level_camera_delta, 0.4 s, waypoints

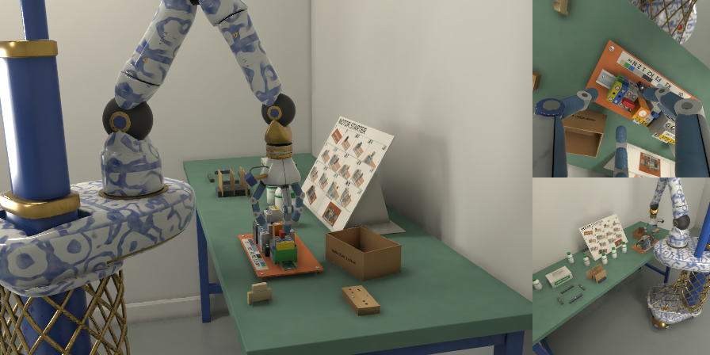R 24 402 1236, 1 100 2, -23 -2 97, 74, tips 0 -45 146, 39 22 147, -39 22 146. Base. Camera 516, -1 24 97, 100 2 0

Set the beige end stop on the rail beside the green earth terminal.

R468531345498486500500t500501500i499500500m501500500 B500500500
